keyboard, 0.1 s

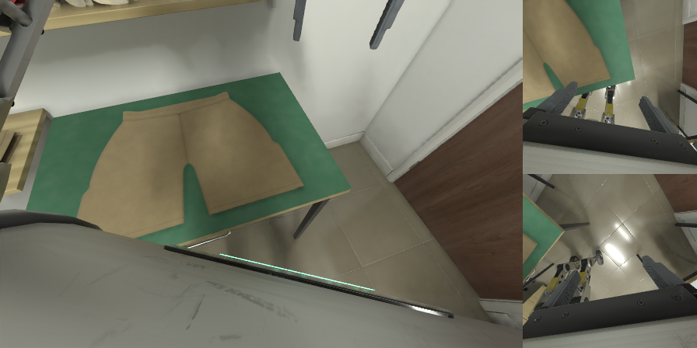R 456 205 128, 0 100 0, 98 0 -21, 110. L 118 154 342, 0 100 0, 98 0 -21, 110. Base. Head 12 60. Camera 1317, 0 87 50, 100 0 0

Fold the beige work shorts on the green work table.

B 3 0 3.7
